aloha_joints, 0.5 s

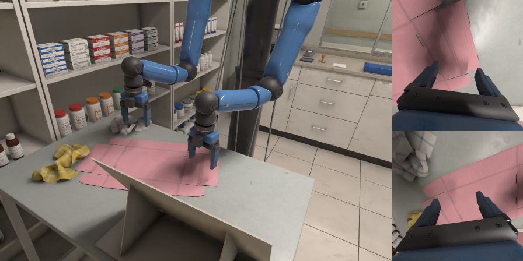R joints 9 7 104 0 -111 -21, 467 -276 947, 0 0 -100, -22 98 0, 86. L joints -23 14 86 0 -100 15, 487 45 894, 0 0 -100, 13 99 0, 86. Torso joints 781. Base. Camera 1151 373 1439, -76 -41 -50, -50 87 4
[-0.397, 0.239, 1.499, -0.001, -1.740, 0.263, 0.91, 0.152, 0.128, 1.815, -0.002, -1.944, -0.374, 0.91, 0.781, 0.000, 0.000, 0.000]

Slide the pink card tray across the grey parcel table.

[-0.449, 0.279, 1.423, -0.003, -1.705, 0.103, 0.82, 0.112, 0.158, 1.718, -0.004, -1.876, -0.689, 0.82, 0.781, 0.000, 0.000, 0.000]
